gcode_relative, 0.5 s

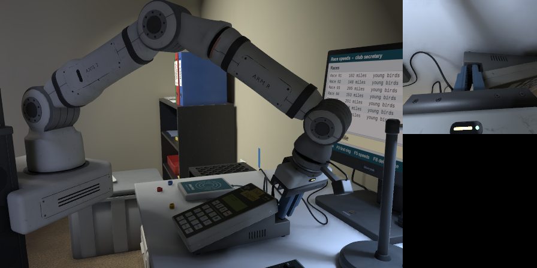R 163 -597 60, 20 38 -90, -88 48 0, 10. Camera -504 -784 351, 85 50 -18, 50 -87 -2

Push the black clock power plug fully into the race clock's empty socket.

G91 G1 X-0.3 Y-1.1 Z-0.3 A0.2 B-0.4 C0.0 S19.7
